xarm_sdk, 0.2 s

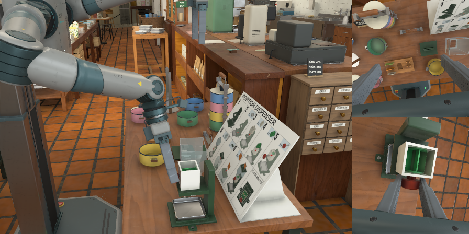R 497 -588 137, 21 -27 -94, 1 -96 28, 36. L 663 -103 458, 0 0 -100, 0 -100 0, 128. Base. Camera 419 -1348 624, 11 92 -37, 99 -12 -2
right.set_servo_cartesian([497.4, -588.0, 136.9, 163.6, -11.6, 4.2])
right.set_gripper_position(241)
left.set_servo_cartesian([662.6, -103.0, 458.3, -179.9, 0.1, 0.1])
left.set_gripper_position(850)
base.move(0.0, 0.0, 0.0)

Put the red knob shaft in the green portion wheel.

right.set_servo_cartesian([497.6, -588.4, 137.8, 175.0, -12.2, 1.9])
right.set_gripper_position(175)
left.set_servo_cartesian([662.6, -103.3, 458.3, -179.9, 0.1, 0.1])
base.move(0.0, -0.1, 0.0)
